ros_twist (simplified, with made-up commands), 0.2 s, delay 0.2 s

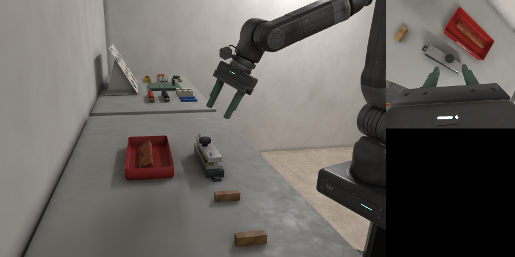R 522 -203 170, 39 -17 -91, 31 -90 30, 56. Base. Camera 987 510 391, -45 -84 -31, -88 47 2

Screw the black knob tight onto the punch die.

finished: true
